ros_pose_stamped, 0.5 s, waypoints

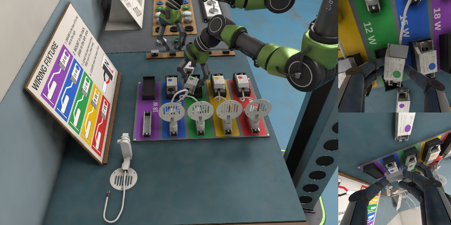R 485 -124 138, -14 63 -76, -98 3 20, 22, tips 0 -20 145, 12 24 147, -12 15 145. L 398 -19 56, 11 12 -99, 98 -15 9, 34, tips 0 25 144, 12 -26 146, -12 -26 146. Base. Camera 339 898 764, 12 -72 -69, -99 -14 -3
right_pose: {position: {x: 0.4850, y: -0.1238, z: 0.1376}, orientation: {x: -0.631, y: 0.696, z: 0.298, w: 0.170}}
right_gripper: {position: 0.0224}
right_thumb: {thumb_x: 0.0000, thumb_y: -0.0198, thumb_z: 0.1450}
right_index: {index_x: 0.0115, index_y: 0.0243, index_z: 0.1470}
right_middle: {middle_x: -0.0115, middle_y: 0.0151, middle_z: 0.1447}
left_pose: {position: {x: 0.3985, y: -0.0193, z: 0.0564}, orientation: {x: -0.755, y: -0.651, z: -0.079, w: 0.009}}
left_gripper: {position: 0.0337}
left_thumb: {thumb_x: 0.0000, thumb_y: 0.0246, thumb_z: 0.1437}
left_index: {index_x: 0.0115, index_y: -0.0261, index_z: 0.1462}
left_middle: {middle_x: -0.0115, middle_y: -0.0262, middle_z: 0.1458}
base: {forward: 0.0000, left: 0.0000, turn_left: 0.000}

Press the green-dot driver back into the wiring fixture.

right_pose: {position: {x: 0.4848, y: -0.1237, z: 0.1377}, orientation: {x: -0.631, y: 0.696, z: 0.298, w: 0.170}}
right_gripper: {position: 0.0074}
right_thumb: {thumb_x: 0.0000, thumb_y: -0.0130, thumb_z: 0.1430}
right_index: {index_x: 0.0115, index_y: 0.0134, index_z: 0.1440}
right_middle: {middle_x: -0.0115, middle_y: 0.0150, middle_z: 0.1447}
left_pose: {position: {x: 0.3971, y: -0.0197, z: 0.0627}, orientation: {x: -0.747, y: -0.661, z: -0.069, w: 0.013}}
left_gripper: {position: 0.0187}
left_thumb: {thumb_x: 0.0000, thumb_y: -0.0023, thumb_z: 0.1318}
left_index: {index_x: 0.0115, index_y: -0.0010, index_z: 0.1372}
left_middle: {middle_x: -0.0115, middle_y: -0.0011, middle_z: 0.1377}
base: {forward: 0.0001, left: 0.0000, turn_left: 0.000}
